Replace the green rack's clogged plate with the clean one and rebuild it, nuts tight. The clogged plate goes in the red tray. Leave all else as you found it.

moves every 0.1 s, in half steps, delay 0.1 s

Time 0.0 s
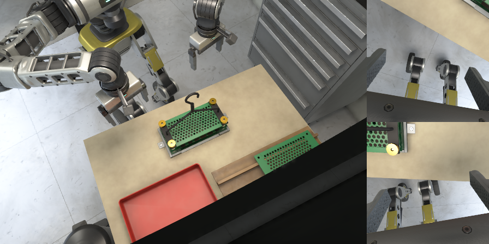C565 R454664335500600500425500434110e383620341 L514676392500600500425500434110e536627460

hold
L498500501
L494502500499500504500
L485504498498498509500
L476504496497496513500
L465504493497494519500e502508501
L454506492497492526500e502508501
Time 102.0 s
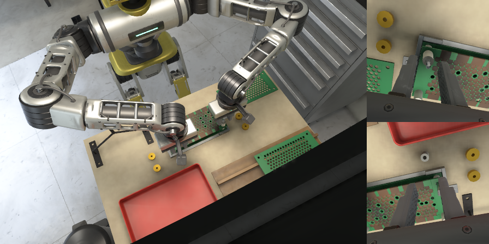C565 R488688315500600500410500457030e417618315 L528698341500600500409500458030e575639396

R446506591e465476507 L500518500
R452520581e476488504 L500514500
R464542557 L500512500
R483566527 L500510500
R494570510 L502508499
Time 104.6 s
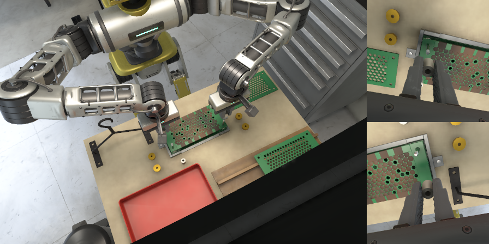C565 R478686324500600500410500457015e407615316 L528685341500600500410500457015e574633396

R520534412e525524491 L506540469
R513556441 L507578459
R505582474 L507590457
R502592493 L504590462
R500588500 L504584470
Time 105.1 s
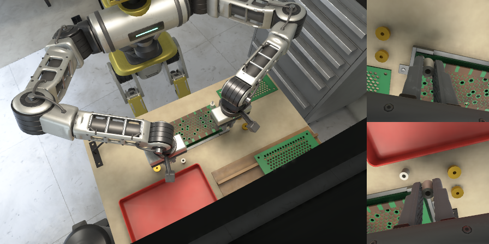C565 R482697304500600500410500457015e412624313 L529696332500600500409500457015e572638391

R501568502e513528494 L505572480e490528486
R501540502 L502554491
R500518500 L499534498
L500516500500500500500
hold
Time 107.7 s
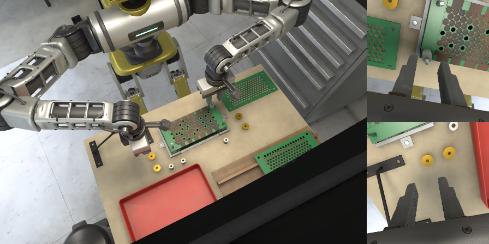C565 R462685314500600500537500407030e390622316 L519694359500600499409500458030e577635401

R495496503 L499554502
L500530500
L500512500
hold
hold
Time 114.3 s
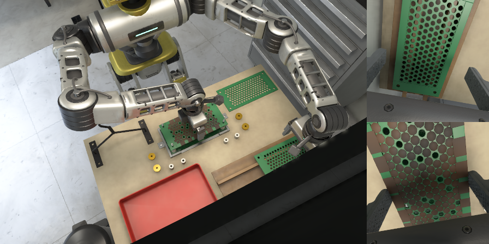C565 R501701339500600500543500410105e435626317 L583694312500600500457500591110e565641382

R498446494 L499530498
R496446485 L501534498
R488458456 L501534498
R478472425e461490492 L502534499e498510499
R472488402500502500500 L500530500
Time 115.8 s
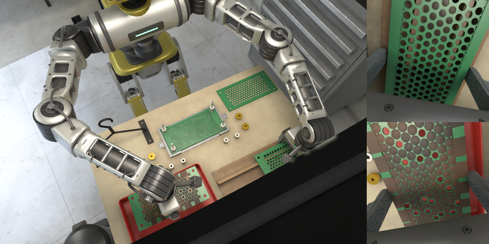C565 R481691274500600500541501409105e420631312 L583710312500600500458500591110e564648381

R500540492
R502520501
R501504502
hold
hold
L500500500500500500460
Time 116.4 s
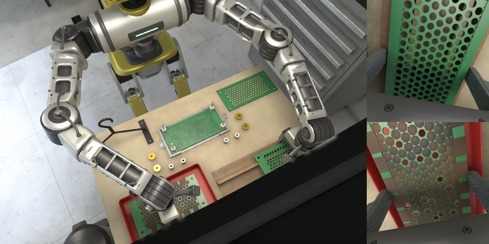C565 R481698271500600500541500409105e421636311 L583710312500600500458500591110e564648381

R500500500 L500500500500500500460
L500500500500500500490
L500500500500500500490
R500502500 L500494500500500500490
R501514502 L500474500
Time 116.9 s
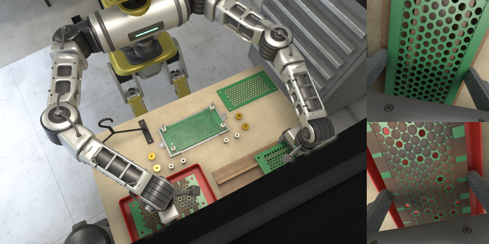C565 R481698271500600500541500409105e421636311 L583710312500600500458500591105e564648381

R502530501e504506501 L498450501
R501546502 L493432504
R503552503 L481426507
R501546502 L453442517
R500532500 L424462525e527472538
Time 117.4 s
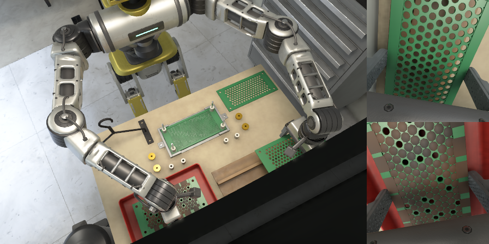C565 R481709272500600500541500409105e423639311 L580694313500600500457501590105e566642383

R500520500 L406478534
R500514500 L394484537
R500506500 L392486537
L391486535
L390488536
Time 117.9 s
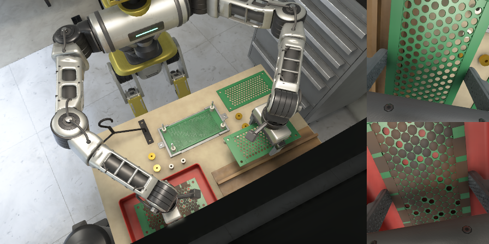C565 R481713272500600500541500409105e423643311 L553689322501600500458501591105e572637391

L390488536
L390488536e488484485
L390486536e481484476
L390486536e476482471
L391488535
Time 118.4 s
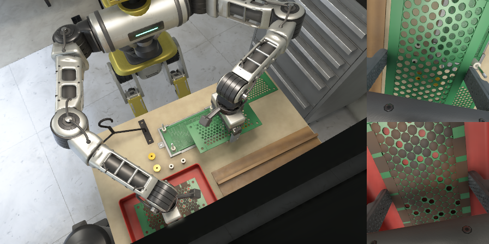C565 R481713272500600500541500409105e423643311 L523685332501600500457501590105e570634388

L399496533
L415504529
L445518519
L473528509
L490520503
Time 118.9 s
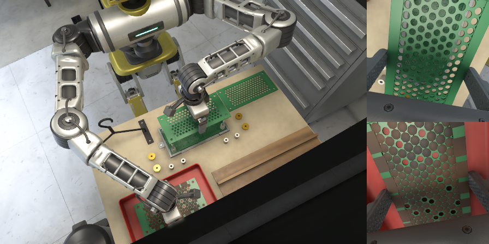C565 R481713272500600500541500409105e423643311 L501687339500600500457500591105e562632380

hold
hold
hold
R500502500500500500510
hold
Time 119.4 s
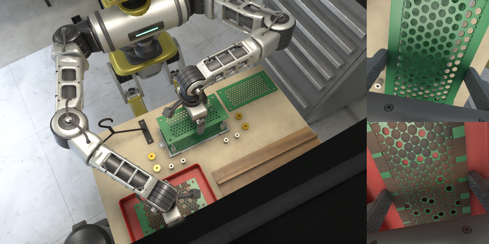C565 R481713272500600500541500409105e423643311 L501689340500600500458500591105e561634379

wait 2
R500496500
R500476500
R499452502
R496434509500498500500
R492428523e475454500
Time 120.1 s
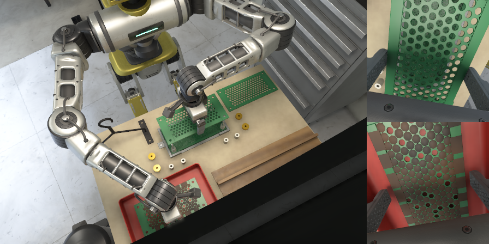C565 R481708272500600500541500409110e422640311 L501689339500600500458500591105e561634379

R482438548e454452500
R472452572e436460501
R466462588e431464504
R464464597e436464509
R463464599
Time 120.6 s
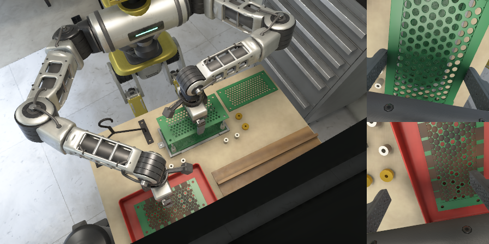C565 R476693287500600499542499409110e408628312 L501689339500600500458500591105e561633379

R461464602
R461466602502498501500
R463468595e459476515
R473474576e471478514
R481482553e482486509
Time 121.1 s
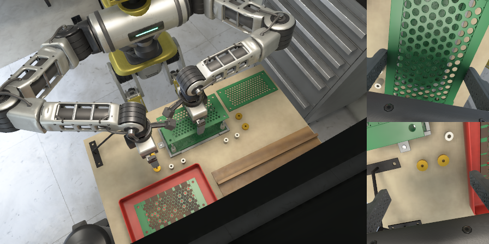C565 R465683314500600499542499409110e393621315 L501689340500600500458500591105e561634379

R491490527
hold
hold
hold
L502514499
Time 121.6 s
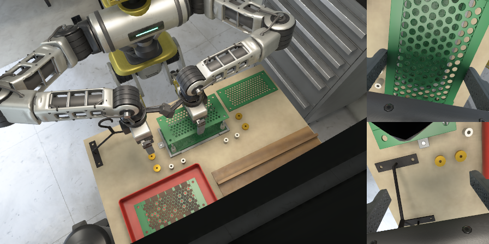C565 R463681321500600500542500409110e391619317 L501689339500600500458500591105e561633379

L502528499
L502530501500498500500
L501526502
L500520500
L500514500
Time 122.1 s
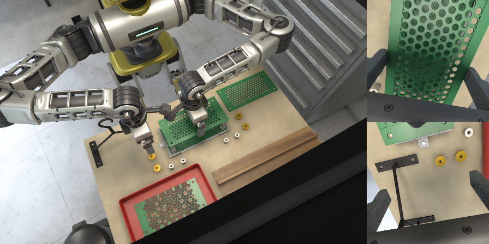C565 R463681321500600500542500409110e391619317 L501695340500600500457500590105e562637379

L500508500
hold
hold
hold
L500502500
L500506500500502500500
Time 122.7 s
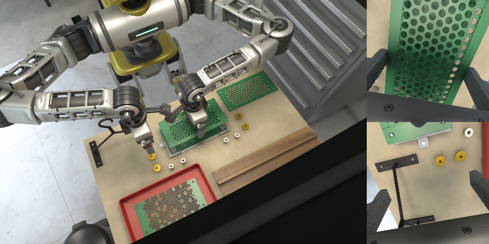C565 R463681321500600500542500409110e391619317 L501697340500600500457500590105e562638379

L500510500
L499510498
L499506498
hold
hold
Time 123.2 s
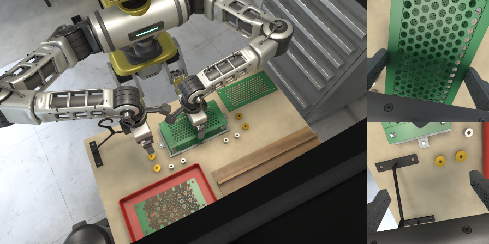C565 R463681321500600500542500409110e391619317 L501699339500600500458500591105e562639378

hold
R505506497500510500460 L500516500
R510512491500524500460 L500532500
R518518483500542500460 L501534502e497512497
R523524479500558500460 L500526500e500504500
R529532476500570500460e529504494 L500516500e500504500
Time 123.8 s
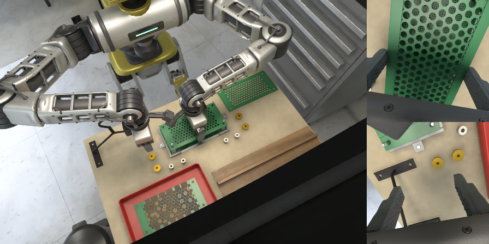C565 R465683319500600500526500403070e393619316 L501705339500600500458500591105e561642378

R532534473500574500500e533502493
R531532471498576501500e535500493
R530534471500578500500
R531534471499578498500
R532534473500576500500
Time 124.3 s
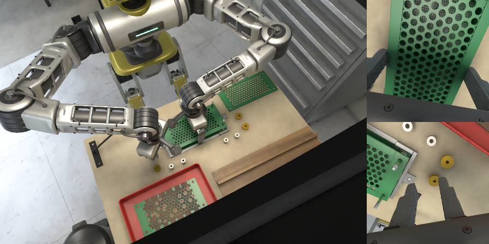C565 R473692311500600501457500410030e403621314 L501707339500600500458500591105e561642378

R531532475500570500500e536508496
R527528476498564501500e533502499
R520520482498548499500
R513512488499532498500
R507506494500516500500
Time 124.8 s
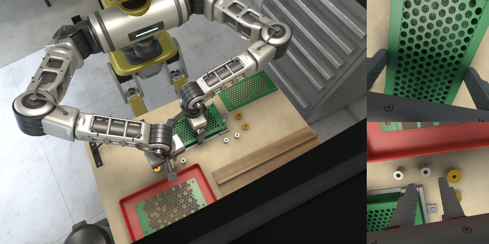C565 R481700305500600500413500451030e412624313 L501707339500600500458500591105e561642378

hold
hold
hold
L500500500500500500510
hold
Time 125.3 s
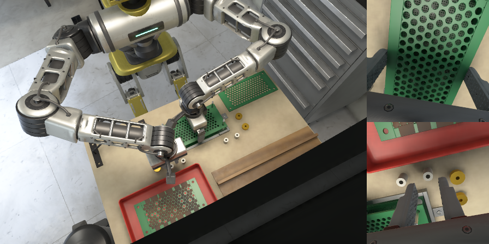C565 R482701304500600500409500458030e413624313 L501707339500600500458500591105e561642378

hold
hold
L500488500500490500500
L502468499500474500500
L522460496500448500500
L553464490500418500500
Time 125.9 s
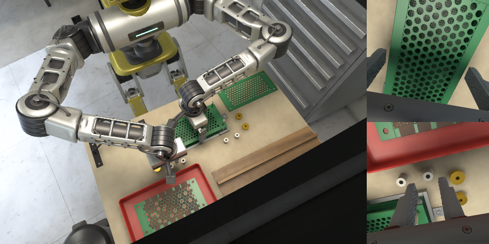C565 R482701304500600500409500458030e413624313 L501703339500600500449500586110e561641378

R500500500 L583480484501398502500
L602498481500390500500e540492549
L611508481500390500500
L611510481500392500500
L595510483500408500500
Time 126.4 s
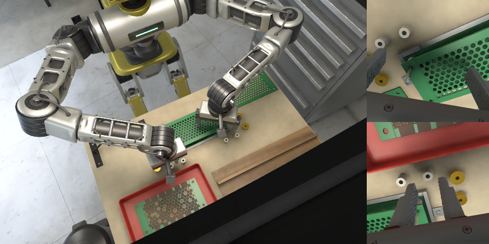C565 R482701304500600500409500458030e413624313 L524699335500600500401500511110e571638390

L569506488500432500500
L541504491500460500500
L515502496
L502500499499498498500
hold
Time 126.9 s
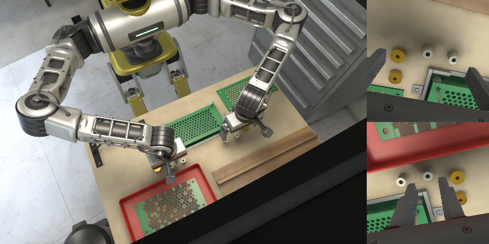C565 R482701304500600500409500458030e413624313 L540701332499600500409499458110e575640395

hold
R500508500 L500504500500500500460
R500520500 L500508500500500500460
R500532500 L500514500500500500460
R500540500 L500518500500500500460
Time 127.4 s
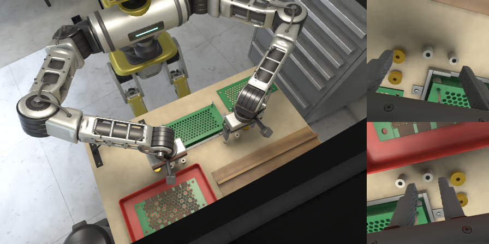C565 R482703304500600500409500457030e414625313 L540702332500600500410500457077e575640395

R499538498 L500522500501500502461e499504498
R500532500 L500524500
R500524500 L500526500
R498518501 L500526500
R500508500 L500520500
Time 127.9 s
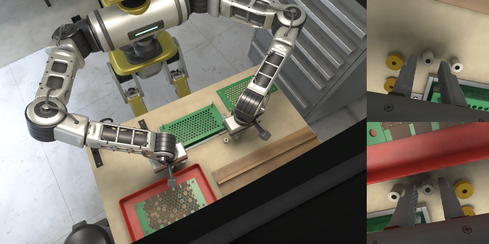C565 R481712304500600500409500457030e415630311 L540708332499600500410499457030e575643395

L500518500
L500514500
R500500500 L500510500
L500508500
L500508500
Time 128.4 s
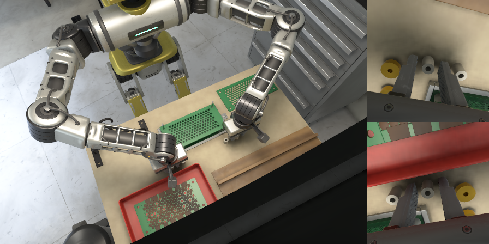C565 R482713304500600500409500458030e415630311 L540712332499600500410499457030e574645395

hold
hold
hold
R500500500500500500470 L500500500500500500470
hold
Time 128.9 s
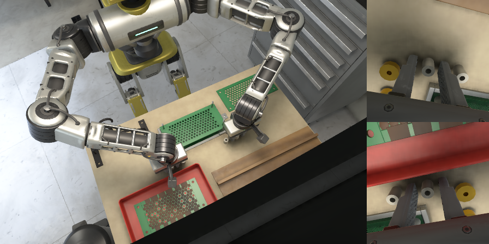C565 R481713304500600500409500458030e415630311 L540713332499600500410499457029e574645395

hold
hold
R500488500 L500488500
R500468500 L498468501
R500446500 L498446501
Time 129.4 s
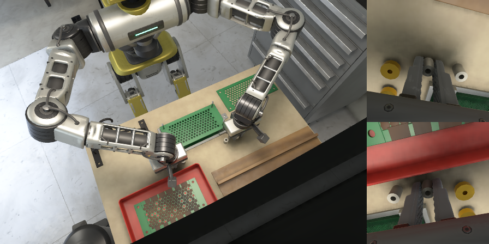C565 R481711304500600500409500458015e415630311 L540711332499600500410499457015e574645395

R500430500 L500432500
R499424504e489460511 L499426502e499460504
R497422513e487458514 L492424510
R492432531e483462513 L481432528
R488450557e481462513 L463450547
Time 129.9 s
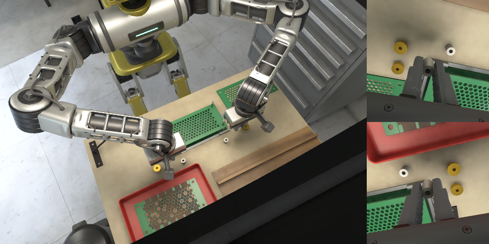C565 R481692306500600500409500458015e412621314 L539692334499600500410499457015e575636396

R485464581 L449464565
R480472596 L440470578502500499500
R480480601 L436478579
R480488594 L441488574
R484502573e503482510 L455502558
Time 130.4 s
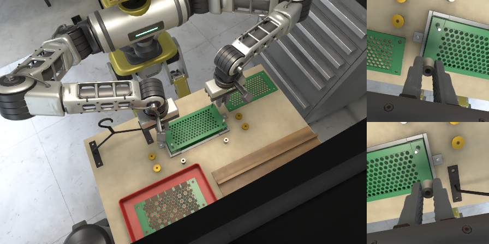C565 R476683330500600499409500458015e407612317 L524684353500600500409500457015e577631402

R493520541 L473520532
R496524518 L489524513
hold
hold
hold
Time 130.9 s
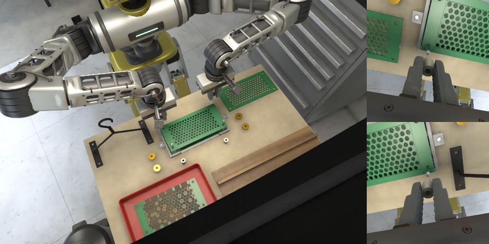C565 R474687338500600500409500458015e408610318 L519687359500600500410500457015e577632402

R500514500 L498514501
R500528500 L498526501e499506496
R501532502 L500530500e499504498
R500528500 L500528500e502510499
R500524500 L500526500
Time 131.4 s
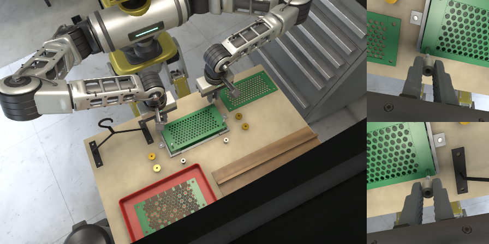C565 R474692338500600500409500458015e410612317 L519692360500600501410500457015e577633402

R500520500 L500522500
R500520500 L500518500
R500518500 L500516500
R500510500 L500510500
hold
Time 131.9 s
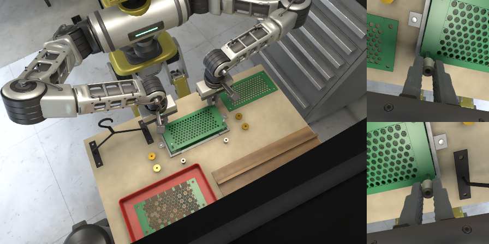C565 R474697338500600500409500458015e411615316 L519697360500600500410500457015e577636401

hold
R498504501 L498504501
R498504499 L498502499
hold
R501502498 L499502498
L502502499
R502502499
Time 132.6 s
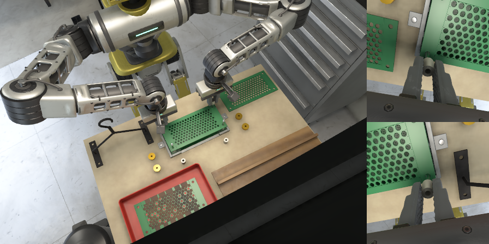C565 R474697338500600500409500458015e411615316 L519697359500600500410500457015e577636401

R503500503 L502502501
R501500504 L501500504
R497500503 L497500503
R496500501
R498502499 L498502501
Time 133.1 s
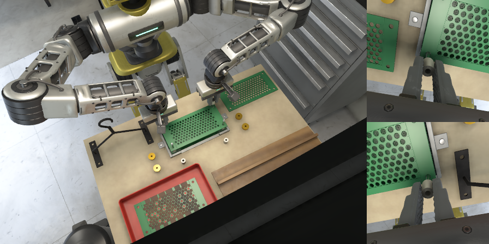C565 R474697339500600500409500458015e411615316 L519697360500600500410500457015e577636401

R499504498 L498504499
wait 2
L500500500
hold
R500502500 L500502500
R500514500 L500516500
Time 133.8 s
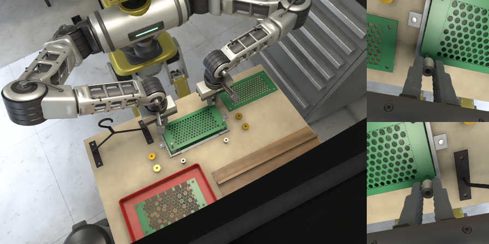C565 R474697338500600500409500458015e411615316 L519698360500600500409500457015e577636401

R500528500 L500528500
R500530500 L500530500
R500524500 L500522500
R500512500 L500512500
hold
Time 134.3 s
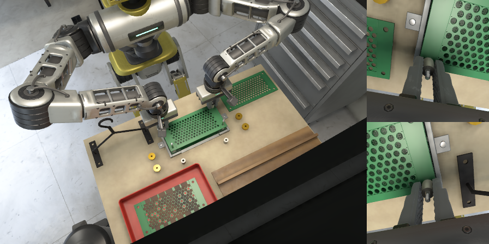C565 R474704338500600500409500458015e413618315 L519704360500600500409500457015e577640401

hold
R500500500500500500515 L500500500500500500515
hold
hold
hold
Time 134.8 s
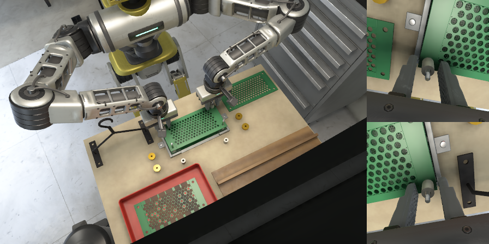C565 R474704338500600500409500458030e413619315 L519704360500600500409500457030e577640401

R500498500 L500496500
R500480500 L500480500
R502456499e488474509 L499458498
R503438495e483466513 L501440496
R507432488e483470513 L505432486
R521448463e496486507 L514446461
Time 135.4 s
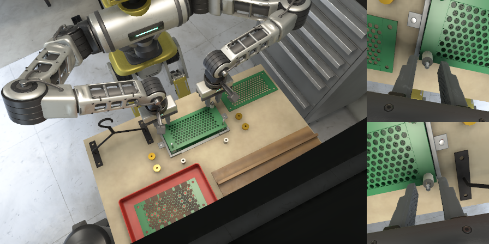C565 R475695338500600500409500457030e411614316 L519696359500600500410500457030e577636401

R537470438e512502499 L524468434
R549488421e529514494 L530488413500500500500
R553498413e537520492 L534498404
R551506414e540524493 L533508406
R546518423e542526495 L530518417
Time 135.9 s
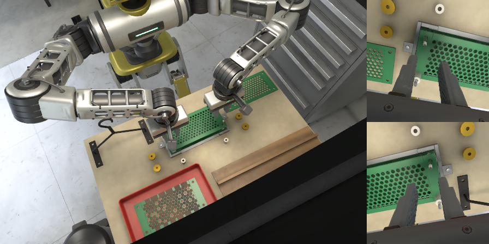C565 R485687321500600501409500458030e415615316 L525687341500600501409500457030e573633394

R530544450 L520542445
R516562475 L511562472
R506558490 L503558489
R501540498 L501540498e499510498
R500518500 L500520500e500500500
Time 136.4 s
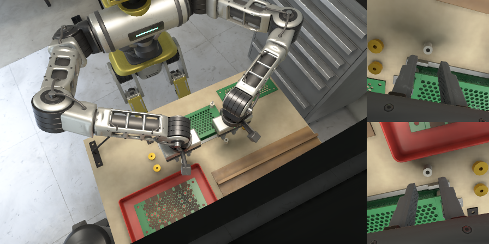C565 R492698309500600500409500458030e423623314 L530698328500600501409500458030e569639387

hold
R500500500
hold
R500502500 L500502500
R500514500 L500514500
R500530500 L500530500
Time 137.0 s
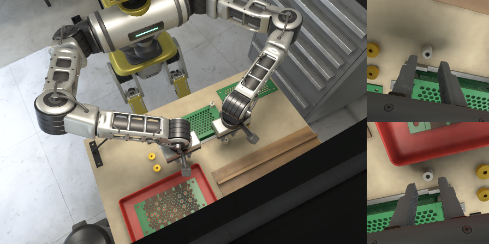C565 R492701309500600500409500458030e423625314 L530701327500600500409500458030e569639387

R500544500 L500544500
R500550500 L500552500
R500542500e508516498 L501542502
R500528500 L500526500
L500512500
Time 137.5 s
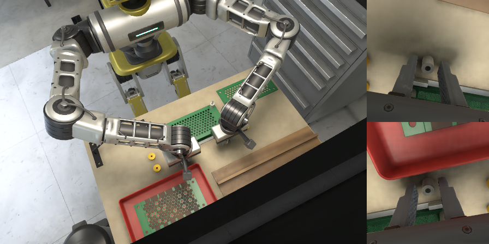C565 R492712309500600500409500458030e425630313 L530712328500600500409500457030e569644387

R500504500
hold
hold
R500500500500500500470 L500500500499500498470
hold
hold
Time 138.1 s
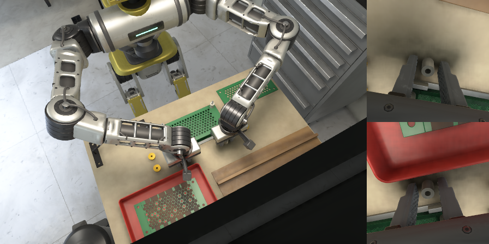C565 R492713309500600500409500458015e425631313 L530713328501600500410501457016e569645387

hold
R500488500 L500488500
R500468500 L500470500
R501448502 L499450502
R497434503 L499434504
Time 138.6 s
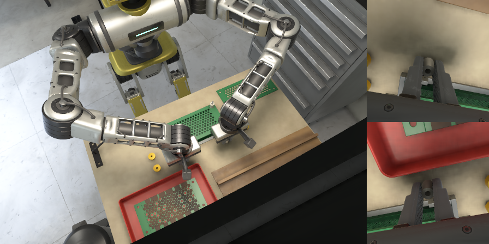C565 R492709309500600500409500458015e425629313 L530709328501600500409501458015e569643387

R490428511e479458508 L498428515
R483428521e473456509 L495428528
R473430532500500500500e466454511 L493432541
R465432540 L491432550
R469454539 L492452546e514472529
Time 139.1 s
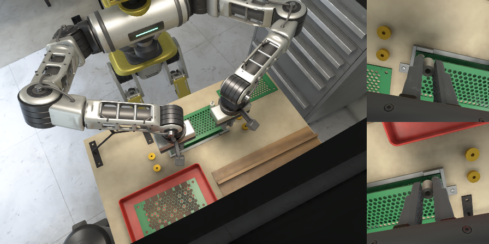C565 R487689314500600500409500457015e418618315 L529690335501600500409500458015e572635391

R480490526 L494488531
R491512513 L498512515
hold
R498502501 L501502502501500502500
hold
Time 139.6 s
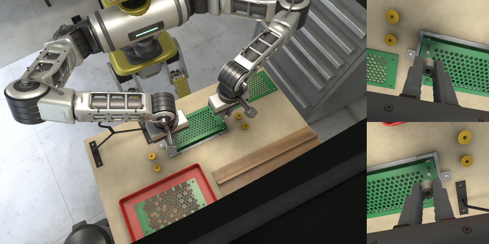C565 R483687320500600500409500458015e413615316 L528687341501600500409501458015e574632396

hold
R498514501 L500514500
R498526501 L499526502
R498532501 L499532502
R500530500 L500528500
